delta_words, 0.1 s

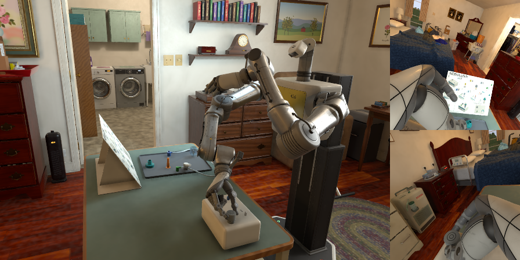R 128 542 788, 43 65 -63, -82 -1 -57, 13, tips 15 31 134, 17 72 135, 7 49 67, -11 46 60. L 80 202 1179, -41 59 69, 86 1 51, 23, tips 14 -24 134, 17 -78 136, 7 -47 81, -11 -43 71. Base. Camera 658, 1 31 95, 100 -2 0

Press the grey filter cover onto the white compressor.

R down 2 near 1 close 13t502521493i503479493m500500500r500499500 L right 0 tipaway 0 open 1t500501500i500500500m500500500r500500500
